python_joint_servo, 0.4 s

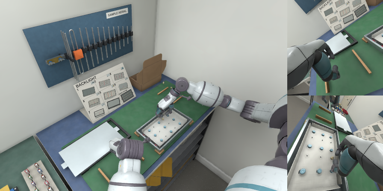R joints 35 42 -25 100 73 -74 -41, 627 -240 896, 0 0 -100, 40 92 0, 7, tips 24 39 133, 26 78 135, 9 54 92. L joints 29 39 -29 127 21 -88 43, 576 183 950, 0 -1 -100, -100 1 0, 16, tips 24 -33 133, 26 -84 135, 8 -55 93. Torso joints 550. Base. Camera 162 448 1783, 52 -54 -65, -71 -70 1
right.servo_j([0.611, 0.740, -0.440, 1.749, 1.266, -1.293, -0.720])
right.gripper.move(0.007)
right.move_thumb(0.024, 0.039, 0.133)
right.move_index(0.026, 0.078, 0.135)
right.move_middle(0.009, 0.054, 0.092)
left.servo_j([0.507, 0.674, -0.511, 2.210, 0.367, -1.540, 0.746])
left.gripper.move(0.016)
left.move_thumb(0.024, -0.033, 0.133)
left.move_index(0.026, -0.084, 0.135)
left.move_middle(0.008, -0.055, 0.093)
torso.move(0.550)
base.move(0.000, 0.000, 0.000)

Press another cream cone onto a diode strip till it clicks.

right.servo_j([0.508, 0.812, -0.343, 1.818, 1.171, -1.204, -0.472])
left.move_index(0.025, -0.083, 0.135)
left.move_middle(0.008, -0.054, 0.093)
